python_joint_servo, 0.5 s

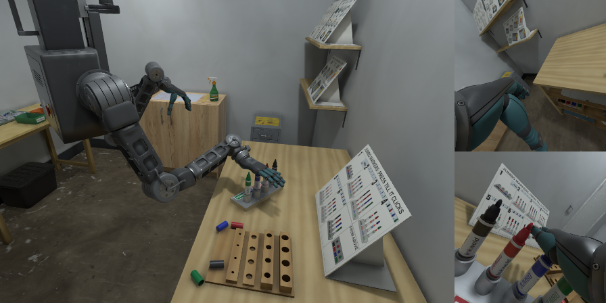R joints 11 14 -6 92 -49 -100 81, 498 -474 78, -1 -44 -90, 3 -90 44, 30, tips 56 104 75, 27 143 97, 5 153 102, -17 145 97. L joints 20 -7 -27 128 -16 -115 18, 455 69 270, 0 0 -100, -100 0 0, 96, tips 15 12 123, 21 -106 124, 4 -106 125, -13 -107 122. Torso joints 418. Camera -189 -1026 669, 59 67 -44, 76 -65 2
right.servo_j([0.192, 0.249, -0.106, 1.603, -0.854, -1.744, 1.413])
right.gripper.move(0.030)
right.move_thumb(0.056, 0.104, 0.075)
right.move_index(0.027, 0.143, 0.097)
right.move_middle(0.005, 0.153, 0.102)
right.move_ring(-0.017, 0.145, 0.097)
left.servo_j([0.345, -0.127, -0.472, 2.241, -0.271, -2.010, 0.308])
left.gripper.move(0.096)
left.move_thumb(0.015, 0.012, 0.123)
left.move_index(0.021, -0.106, 0.124)
left.move_middle(0.004, -0.106, 0.125)
left.move_ring(-0.013, -0.107, 0.122)
torso.move(0.418)

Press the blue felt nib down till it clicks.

right.servo_j([0.121, 0.251, -0.074, 1.766, -0.901, -1.784, 1.331])
right.gripper.move(0.029)
right.move_thumb(0.055, 0.104, 0.075)
left.servo_j([0.342, -0.126, -0.473, 2.245, -0.271, -2.012, 0.308])
